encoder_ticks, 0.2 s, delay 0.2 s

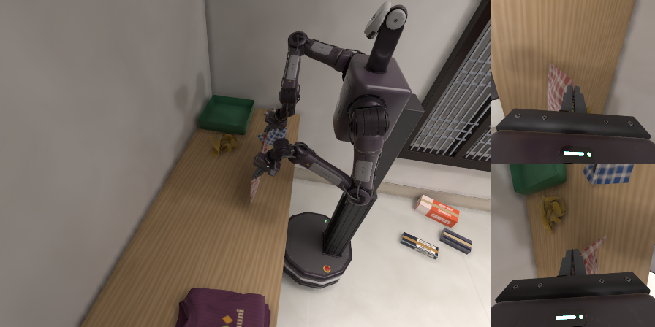R joints 99 25 -124 119 -71 -35 94, 442 -140 291, 47 -17 -87, -88 -5 -47, 3. L joints -16 8 -13 128 30 -83 -104, 441 206 291, 47 0 -88, 88 0 47, 2. Torso joints 939. Base. Camera 339 985 1145, 13 -70 -70, -98 -21 2
3177,2327,634,3404,1239,1655,3122,3,1871,2139,1899,3504,2384,1104,862,2,939,0,0,2048

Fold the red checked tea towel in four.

3133,2309,597,3315,1325,1634,3043,0,1884,2055,1944,3411,2340,1179,823,0,939,0,0,2048
